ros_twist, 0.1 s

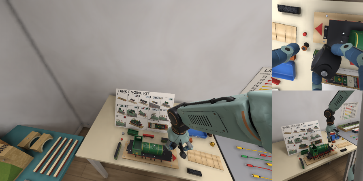R 319 51 167, 2 -18 -98, 45 88 -15, 57, tips 0 -42 146, 31 16 148, -29 15 148. Base. Camera 58 224 716, 77 12 -63, 16 -99 0

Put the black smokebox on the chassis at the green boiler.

twist: {linear: {x: -0.028, y: 0.054, z: -0.021}, angular: {x: -0.03, y: 0.24, z: 1.07}}
gripper: {position: 0.042}
thumb: {thumb_x: 0.000, thumb_y: 0.000, thumb_z: 0.000}
index: {index_x: 0.000, index_y: 0.000, index_z: 0.000}
middle: {middle_x: 0.000, middle_y: 0.000, middle_z: 0.000}
cmd_vel: {linear: {x: 0.000, y: 0.000}, angular: {z: 0.00}}
